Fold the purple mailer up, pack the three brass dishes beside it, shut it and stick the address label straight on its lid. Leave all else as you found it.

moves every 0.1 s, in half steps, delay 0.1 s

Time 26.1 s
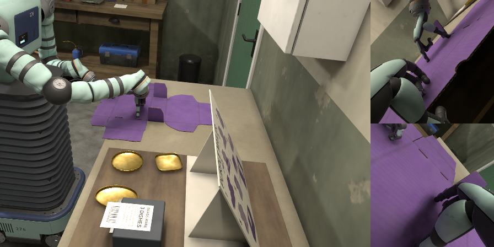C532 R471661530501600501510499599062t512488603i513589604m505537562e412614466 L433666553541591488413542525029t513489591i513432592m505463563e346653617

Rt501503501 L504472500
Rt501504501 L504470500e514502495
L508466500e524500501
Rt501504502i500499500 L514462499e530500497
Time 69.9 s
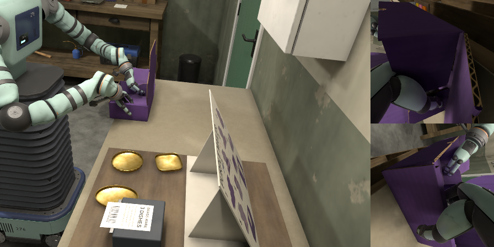C532 R463653511553585499505499600022t513522604i518556606m503556606e387626442 L469658565572569508495494600000t510469605i517459605m503458605e393629642

hold
hold
Ri500496498
hold
hold
hold
hold
Ri499497500
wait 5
Ri500496499
hold
hold
Ri501497500
hold
hold
hold
hold
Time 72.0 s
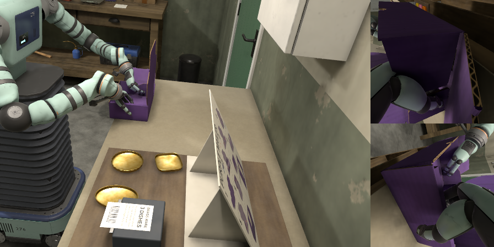C532 R463653511553585499505499600022t513522604i518556606m503556606e387626442 L469658565572569508495494600000t510469605i517459605m503458605e393629642

hold
Ri499497499
hold
hold
Ri500497499
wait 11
Rt500498500i500499499m500502500
Ri500500499
hold
hold
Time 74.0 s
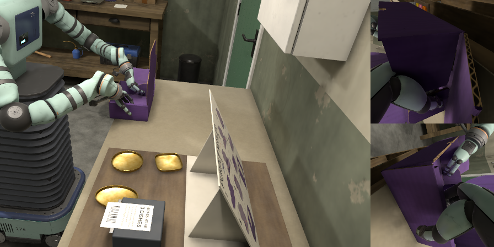C532 R463653511553585499505499600025t513521604i518558605m503558606e387626442 L469658565572569508495494600000t510469605i517459605m503458605e393629642

Rt500505500i500501500m500495500
R500504500i500501501m500494500
R500508498t500505500i500502501m500497500
R500508498t500504500m500500499
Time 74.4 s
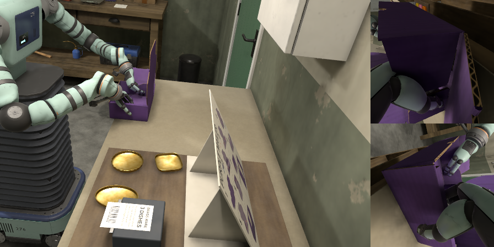C532 R463654511553585499505499600021t513524604i518560605m503556606e387626442 L469658565572569508495494600000t510469605i517459605m503458605e393629642

Rt500504500i500501500
R500502500t500504500
Rt500504500
Rt500504500m500499500
